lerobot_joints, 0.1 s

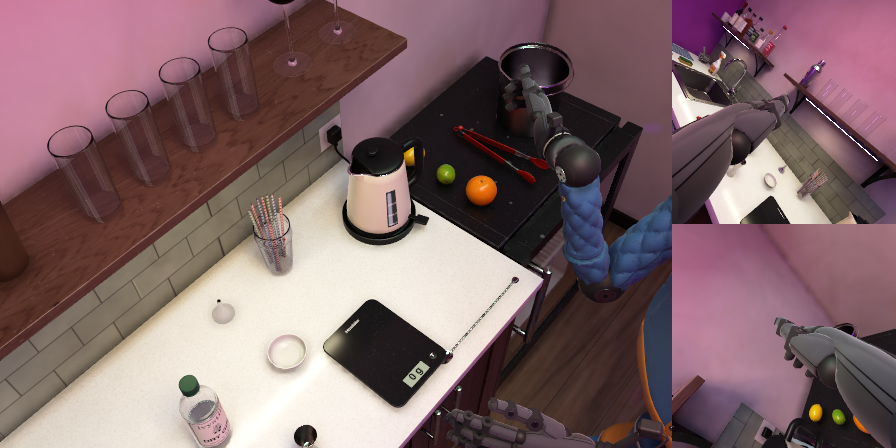R joints 24 -2 11 144 117 87 -88, 374 -487 431, 81 -56 -19, -57 -82 1, 0, tips 67 95 79, 27 81 105, 6 85 111, -16 79 105. L joints 14 11 -10 138 31 -60 76, 458 77 387, 32 -94 -15, -95 -31 -11, 25, tips 62 -98 79, 33 -140 100, 6 -139 113, -21 -140 102. Torso joints 522. Camera 661 501 1311, 3 -63 -77, -100 4 -7
{"right_j1.pos": 23.9, "right_j2.pos": -2.1, "right_j3.pos": 11.2, "right_j4.pos": 144.2, "right_j5.pos": 117.2, "right_j6.pos": 86.5, "right_j7.pos": -87.7, "right_grip.pos": 0, "right_thumb_x.pos": 66.8, "right_thumb_y.pos": 95.2, "right_thumb_z.pos": 79.1, "right_index_x.pos": 27.2, "right_index_y.pos": 81.1, "right_index_z.pos": 104.6, "right_middle_x.pos": 5.6, "right_middle_y.pos": 84.9, "right_middle_z.pos": 111.1, "right_ring_x.pos": -15.8, "right_ring_y.pos": 79.4, "right_ring_z.pos": 105.3, "left_j1.pos": 14.3, "left_j2.pos": 10.8, "left_j3.pos": -10.4, "left_j4.pos": 138.0, "left_j5.pos": 30.9, "left_j6.pos": -60.2, "left_j7.pos": 76.1, "left_grip.pos": 26, "left_thumb_x.pos": 61.8, "left_thumb_y.pos": -98.1, "left_thumb_z.pos": 78.8, "left_index_x.pos": 33.0, "left_index_y.pos": -140.1, "left_index_z.pos": 100.1, "left_middle_x.pos": 5.6, "left_middle_y.pos": -138.8, "left_middle_z.pos": 113.1, "left_ring_x.pos": -21.4, "left_ring_y.pos": -139.8, "left_ring_z.pos": 102.1, "t1.pos": 522.2}

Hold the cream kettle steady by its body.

{"right_j1.pos": 23.8, "right_j2.pos": -2.1, "right_j3.pos": 11.3, "right_j4.pos": 144.2, "right_j5.pos": 117.2, "right_j6.pos": 86.4, "right_j7.pos": -87.6, "right_grip.pos": 0, "right_thumb_x.pos": 66.6, "right_thumb_y.pos": 95.5, "right_thumb_z.pos": 79.2, "right_index_x.pos": 27.5, "right_index_y.pos": 80.9, "right_index_z.pos": 104.5, "right_middle_x.pos": 5.6, "right_middle_y.pos": 84.7, "right_middle_z.pos": 111.0, "right_ring_x.pos": -15.5, "right_ring_y.pos": 79.2, "right_ring_z.pos": 105.3, "left_j1.pos": 14.3, "left_j2.pos": 10.8, "left_j3.pos": -10.4, "left_j4.pos": 138.0, "left_j5.pos": 31.0, "left_j6.pos": -60.2, "left_j7.pos": 76.1, "left_grip.pos": 0, "left_thumb_x.pos": 42.2, "left_thumb_y.pos": -81.6, "left_thumb_z.pos": 93.7, "left_index_x.pos": 29.9, "left_index_y.pos": -113.9, "left_index_z.pos": 119.3, "left_middle_x.pos": 5.6, "left_middle_y.pos": -41.0, "left_middle_z.pos": 82.7, "left_ring_x.pos": -13.0, "left_ring_y.pos": -43.2, "left_ring_z.pos": 87.4, "t1.pos": 522.3}
